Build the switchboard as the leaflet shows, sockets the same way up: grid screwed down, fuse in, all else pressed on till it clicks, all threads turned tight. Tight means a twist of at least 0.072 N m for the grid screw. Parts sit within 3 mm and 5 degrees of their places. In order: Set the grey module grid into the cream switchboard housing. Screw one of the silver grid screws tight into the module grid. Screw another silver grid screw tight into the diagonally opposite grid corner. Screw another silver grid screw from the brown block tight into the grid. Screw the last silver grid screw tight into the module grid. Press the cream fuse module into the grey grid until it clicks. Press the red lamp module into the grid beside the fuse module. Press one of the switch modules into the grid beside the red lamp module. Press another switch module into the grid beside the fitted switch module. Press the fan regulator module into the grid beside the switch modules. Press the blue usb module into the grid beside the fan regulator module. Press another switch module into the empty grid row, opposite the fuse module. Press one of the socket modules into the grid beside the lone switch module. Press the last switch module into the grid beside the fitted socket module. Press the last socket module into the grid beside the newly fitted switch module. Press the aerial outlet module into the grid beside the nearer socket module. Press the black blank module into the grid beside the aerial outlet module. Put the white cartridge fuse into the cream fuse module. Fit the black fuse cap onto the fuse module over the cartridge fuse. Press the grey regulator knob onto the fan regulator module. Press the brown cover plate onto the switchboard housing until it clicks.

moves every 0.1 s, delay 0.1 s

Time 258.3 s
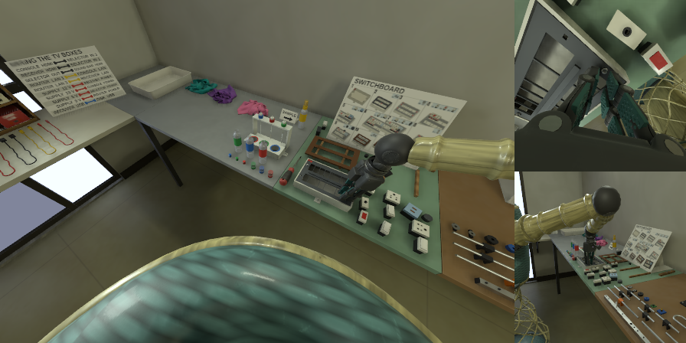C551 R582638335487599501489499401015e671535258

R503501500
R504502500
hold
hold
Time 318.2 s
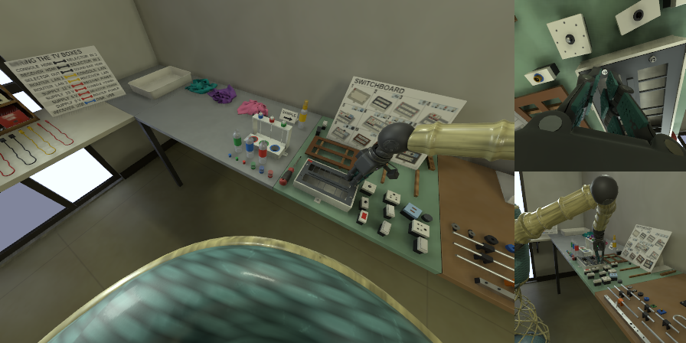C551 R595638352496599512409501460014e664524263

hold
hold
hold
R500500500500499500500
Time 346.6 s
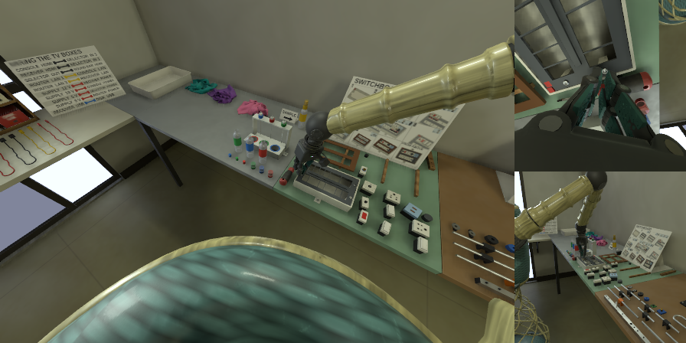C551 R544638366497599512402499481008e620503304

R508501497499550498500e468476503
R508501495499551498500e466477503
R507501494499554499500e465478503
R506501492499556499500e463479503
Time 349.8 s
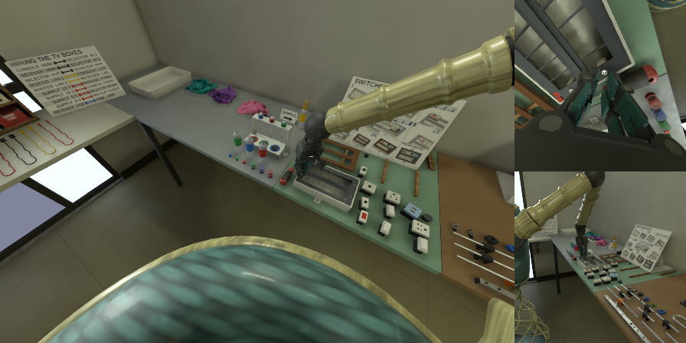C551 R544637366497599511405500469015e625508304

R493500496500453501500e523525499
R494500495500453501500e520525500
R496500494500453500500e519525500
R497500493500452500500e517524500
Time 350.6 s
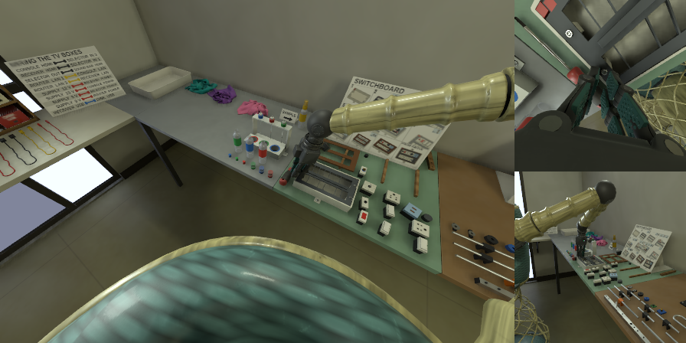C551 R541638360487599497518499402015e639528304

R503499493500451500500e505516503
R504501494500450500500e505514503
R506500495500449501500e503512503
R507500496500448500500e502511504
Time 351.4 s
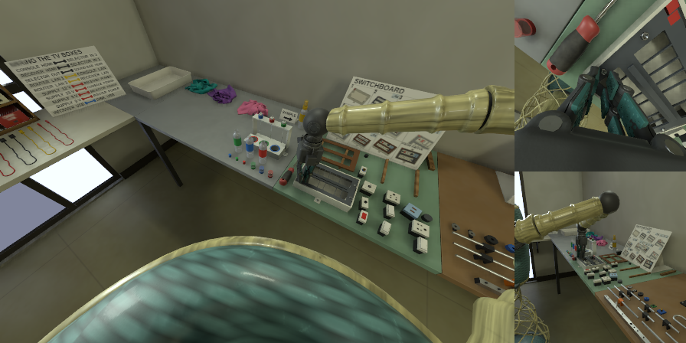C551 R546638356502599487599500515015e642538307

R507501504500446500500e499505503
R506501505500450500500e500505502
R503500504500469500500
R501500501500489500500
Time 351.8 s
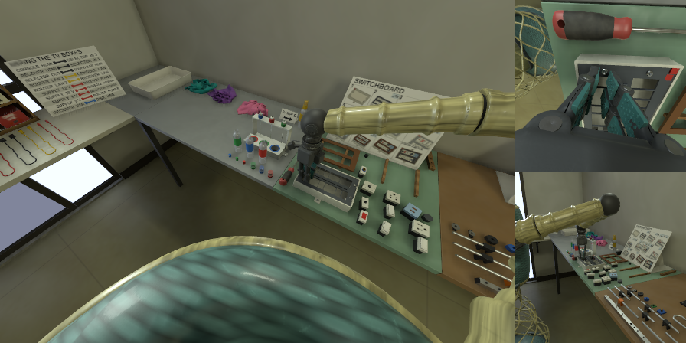C551 R549638358510599491563501578015e642540308

R500500500500498500500
hold
hold
R500499500500500500485
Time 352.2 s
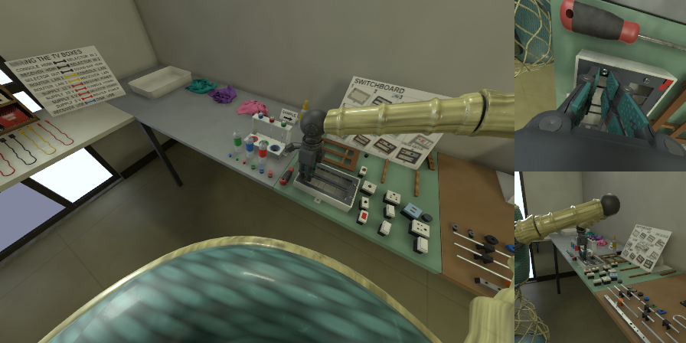C551 R549638358511599491559501580015e642540308

hold
hold
hold
R499500500500504500500
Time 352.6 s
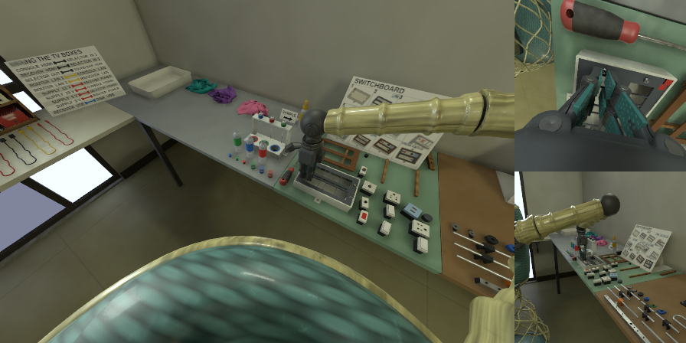C551 R549638358510599491559501581008e642540307

R496500498500523500500e500499500
R494500496500543499500e499497500
R492500496500552499500e499496499
R491500498500554500500e500495498
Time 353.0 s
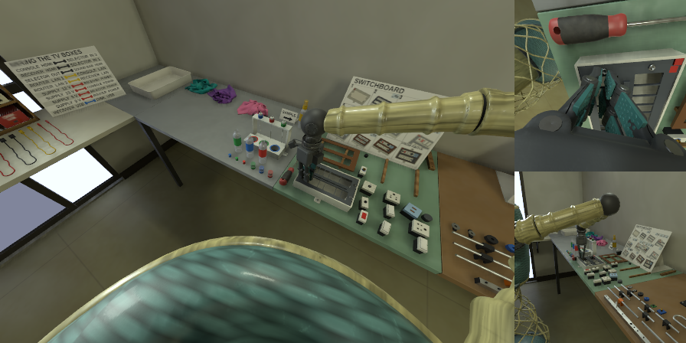C551 R547638357506599487592500540008e641539307

R491500500500555500500e501494497
R491500502500555499500e500492497
R491500503500554499500e499490496
R492500505500554499500e498488496
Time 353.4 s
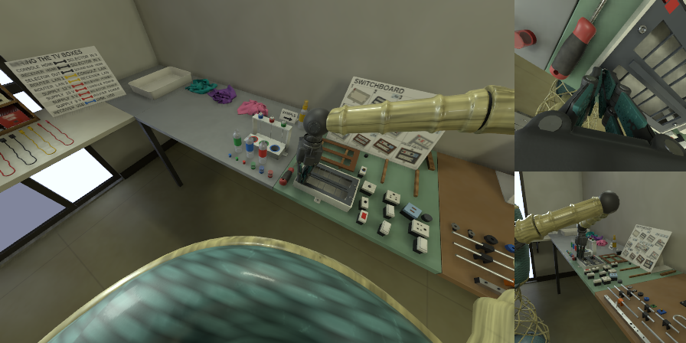C551 R543638357495599486593500463008e642536306

R494501506500553499500e497487497
R495501507500551498500e496487498
R496501508500551498500e494484498
R498500509500551499500e493481497
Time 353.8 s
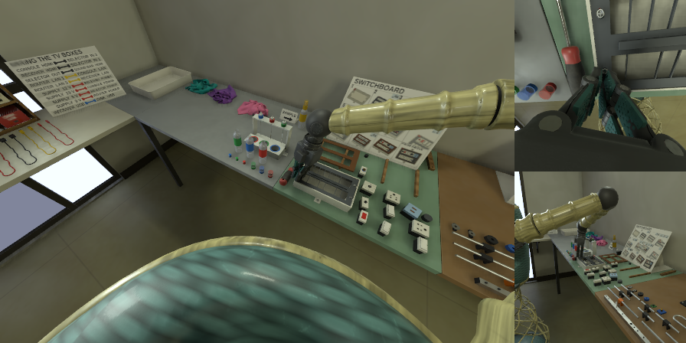C551 R541638359488599493541499409008e640530305

R500500509500550499500e492480497
R502500508500549499500e489478498
R503501508500549499500e486476499
R504501507500548498500e484475500
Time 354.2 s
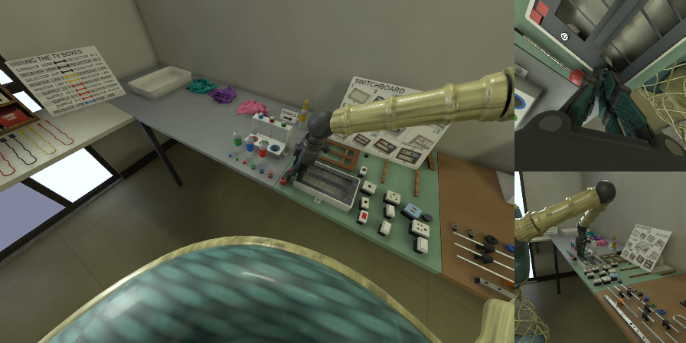C551 R541638363486599503470499405008e636522304

R506501506499548498500e481474500
R507501505499548499500e479472500
R507501504499548499500e477474502
R508501503499547498500e475474503
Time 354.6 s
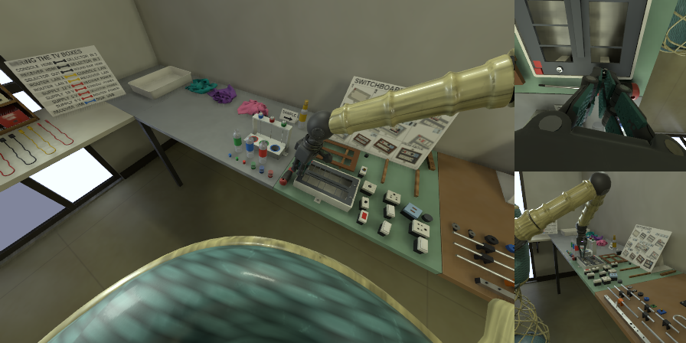C551 R543638366492599510415498447008e628511304

R508501501499547498500e473475503
R508501500499548498500e472475502
R508501498499549498500e470476503
R508501497499551498500e469477503
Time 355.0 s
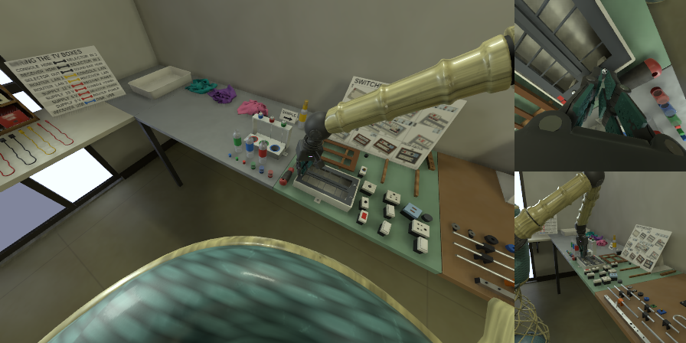C551 R546637366501599512401499515008e617501304

R508501495499553499500e467477503
R507501493499555499500e466478503
R506501492499557498500e463479503
R504501491499559498500e463481503
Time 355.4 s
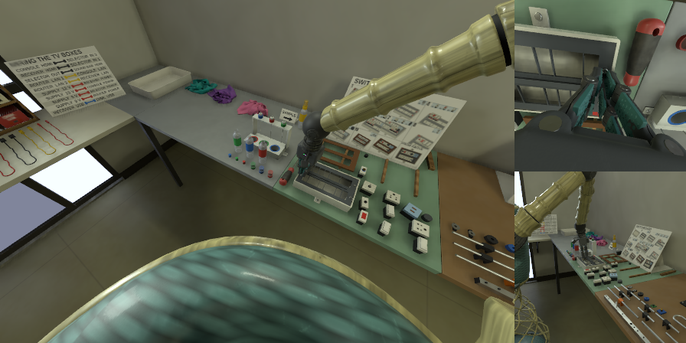C551 R549637364509599507443500582008e604492305

R502501490499560498500e464483503
R500501489499560498500e464485503
R498501490499560499500e466487503
R497502491499552499500e472490502
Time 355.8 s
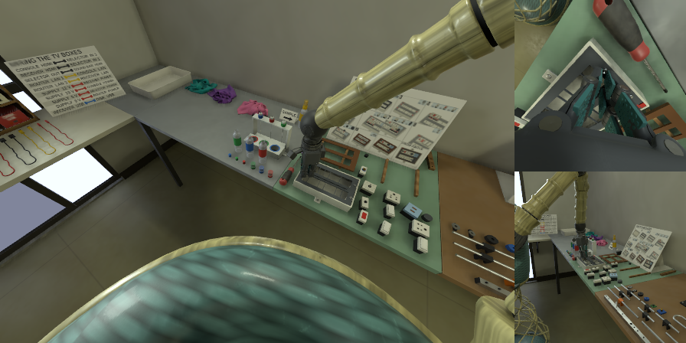C551 R550637360512599496527501596007e590485306

R497502495500530499500e483495502
R499502498500510499500e493499501
hold
hold
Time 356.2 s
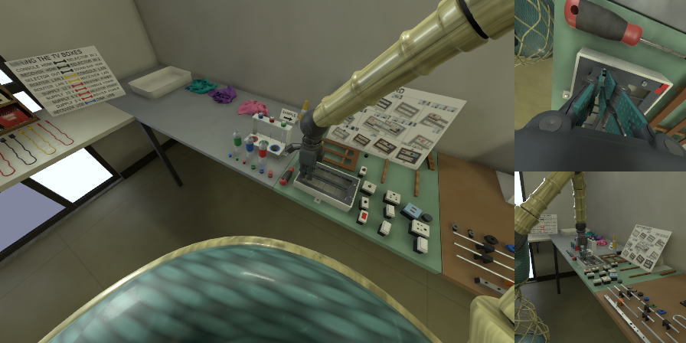C551 R550637359511599493552500585007e587484305

R499502500499500500510
R499502500499500500507
hold
hold
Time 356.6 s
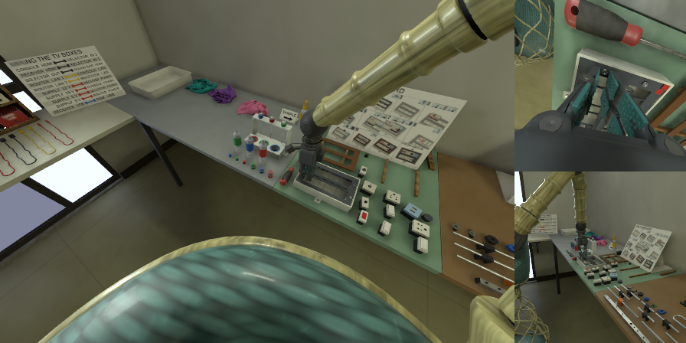C551 R549638359511599492552501585014e587484306

R500500501500492500500
R501499504500472500500
R502499507500453500500e523509500
R501499509500445501500e532513499
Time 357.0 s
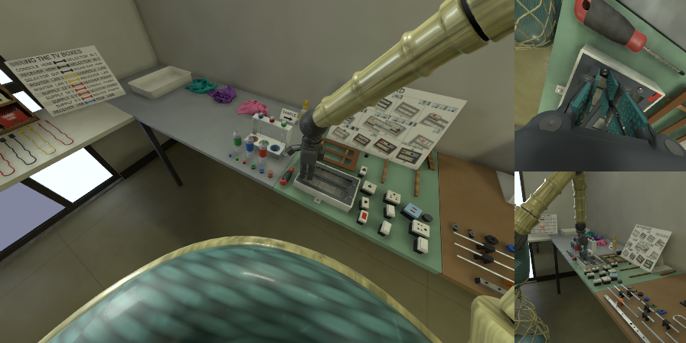C551 R550637360513599497517501599014e592486306

R500500509500444501500e532515499
R497500509501444501500e531516499
R494500508501444501500e532517499
R494500506500445500500e531519499
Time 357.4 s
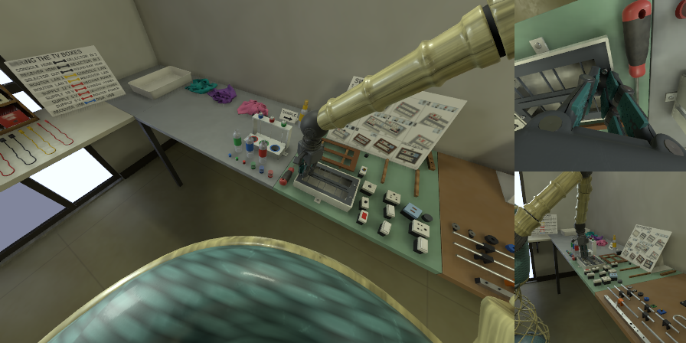C551 R549637364510599507438501578014e606493305

R494500505500446500500e531520498
R493500504500448501500e531521498
R491500502501449501500e530522498
R491500500501450501500e528523498
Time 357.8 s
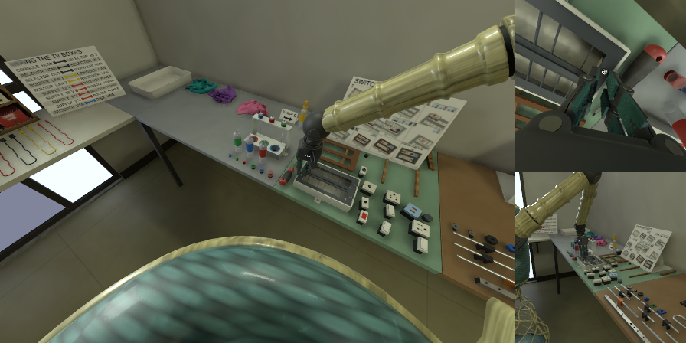C551 R546637366501599512401500511014e618502304

R492500499500451501500e527524498
R493500498500451500500e525525498
R493500497501452500500e523525498
R493500496500453501500e522525499
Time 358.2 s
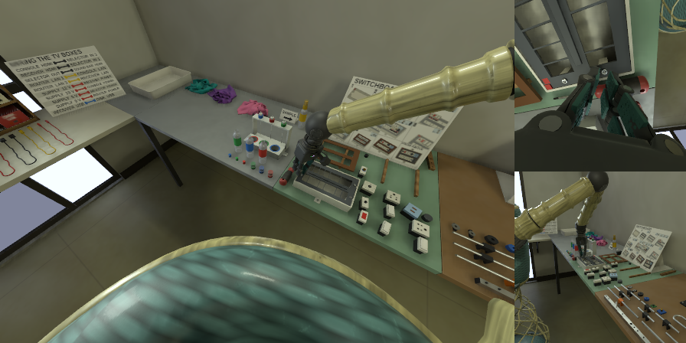C551 R543637365493599510419500442014e629512304

R495500494500454501500e519525500
R496501494500453501500e518524500
R497500493500452500500e515524501
R498500493500452500500e513523501
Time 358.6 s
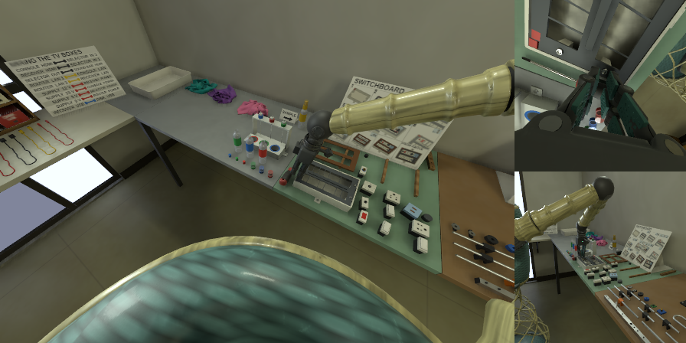C551 R541637362488599502476499403014e636522304

R499500492500451501500e511521501
R501500492500451501500e509520502
R502500492501451501500e506518503
R503501493501450500500e504516504
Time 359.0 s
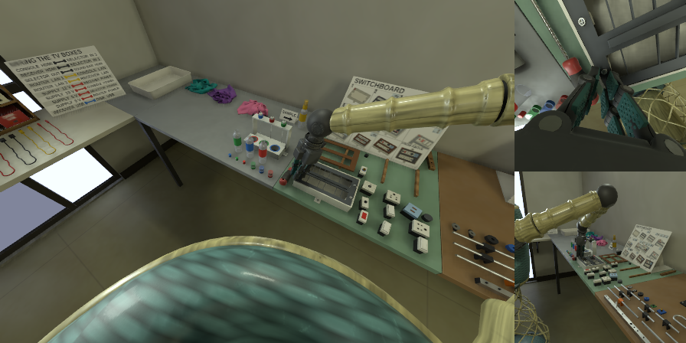C551 R541637359488599493547500412014e641531304

R505500494500449500500e503515504
R506500495500448500500e503514504
R507500496500447500500e501511504
R508501498500447500500e499509505
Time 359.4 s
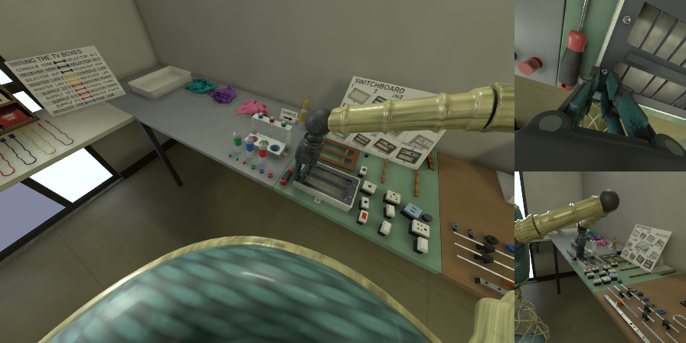C551 R544637357496599487595500470014e642536306

R507501499500448500500e500508504
R505501500500464500500
R502501499500485500500
hold
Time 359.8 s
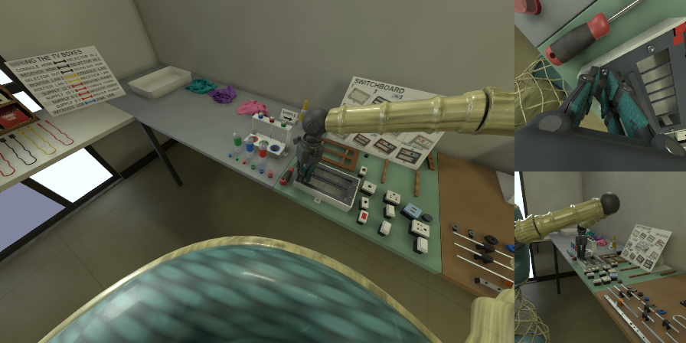C551 R546638357503599487598500522014e642539307

hold
R500501500
R500502500
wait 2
R500502500500501500486
hold
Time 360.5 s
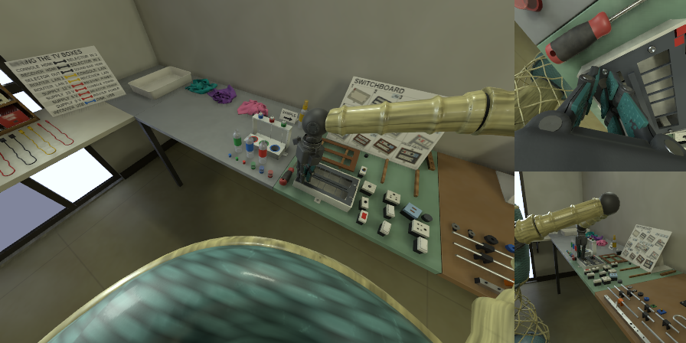C551 R546638356502599487598501521011e642539307

hold
R500501499
R498501499499512499500
R494501499499532499500e499497500
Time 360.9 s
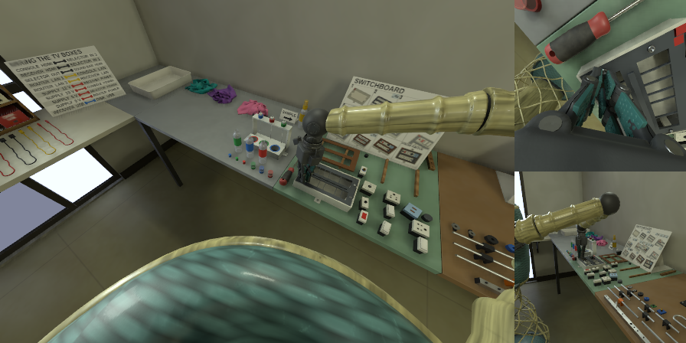C551 R546638356502599487599500515007e642538307

R492501500499547500500e500496498
R492501502500553500500e501493496
R492501503500554500500e498491497
R493501505499553500500e498489497
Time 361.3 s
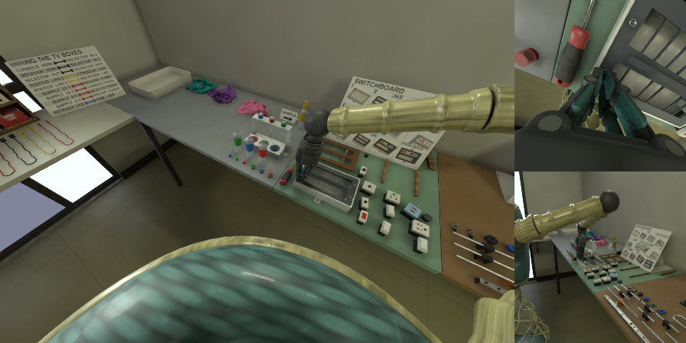C551 R543638357493599489583500445007e642535305

R494501506499551500500e497487497
R496501507499551500500e495485497
R497501507500551499500e494483497
R499501508500551499500e492482498
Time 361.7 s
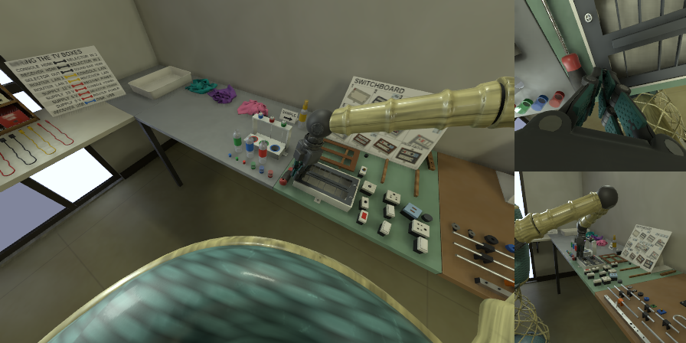C551 R541637360487599497523500403007e640529304

R500501508500550500500e490480499
R502501507500549500500e488478499
R503501507499548500500e485477500
R504502506499549500500e483476500
